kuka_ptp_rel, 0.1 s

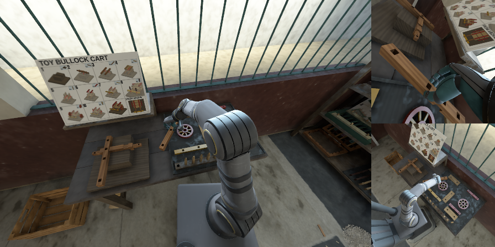R joints -34 21 -16 106 50 38 -85, 459 227 883, 3 -7 -100, 37 93 -5, 20, tips 13 24 104, 17 56 105, 3 56 105. Torso joints 479. Base. Camera 17 157 1447, 65 -2 -76, -3 -100 0

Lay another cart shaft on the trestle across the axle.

PTP_REL {A1 -1.75, A2 -0.01, A3 1.41, A4 -0.58, A5 -1.25, A6 0.33, A7 0.49}
GRIP(4.5)
